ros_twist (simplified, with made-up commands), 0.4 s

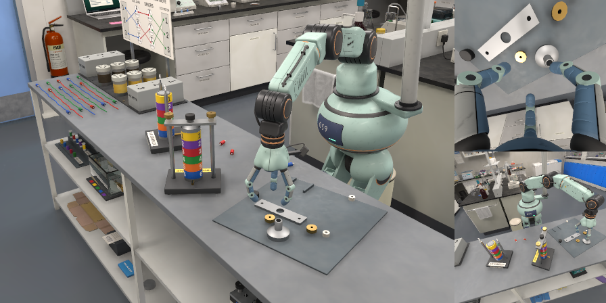R 572 384 112, 0 -1 -100, 65 76 0, 71, tips 0 -44 146, 38 22 147, -38 22 146. Base. Camera 1163 1329 783, -40 -81 -44, -89 45 -2

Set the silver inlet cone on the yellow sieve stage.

twist: {linear: {x: -0.007, y: 0.095, z: -0.079}, angular: {x: 0.03, y: -0.03, z: 0.00}}
gripper: {position: 0.071}
thumb: {thumb_x: 0.000, thumb_y: 0.000, thumb_z: 0.000}
index: {index_x: 0.000, index_y: 0.000, index_z: 0.000}
middle: {middle_x: 0.000, middle_y: 0.000, middle_z: 0.000}
cmd_vel: {linear: {x: 0.000, y: 0.000}, angular: {z: 0.000}}
